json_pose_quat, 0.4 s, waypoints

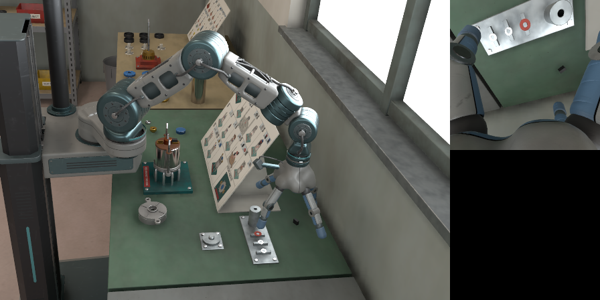R 522 -365 104, 0 0 -100, 93 37 0, 160, tips 0 -92 158, 123 0 138, 0 92 158, -123 0 139. Base. Camera 32 -1373 919, 25 83 -50, 97 -24 8
{"arm": {"position": [0.522, -0.365, 0.104], "rotation": [0.000, -0.562, -0.827, 0.001], "gripper": 0.160, "thumb": [0.000, -0.092, 0.158], "index": [0.123, 0.000, 0.138], "middle": [0.000, 0.092, 0.158], "ring": [-0.123, 0.000, 0.139]}, "base": [0.000, 0.000, 0.000]}

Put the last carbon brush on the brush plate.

{"arm": {"position": [0.542, -0.347, 0.098], "rotation": [0.001, -0.547, -0.837, 0.001], "gripper": 0.128, "thumb": [0.000, -0.072, 0.158], "index": [0.124, 0.000, 0.138], "middle": [0.000, 0.072, 0.158], "ring": [-0.124, 0.000, 0.138]}}
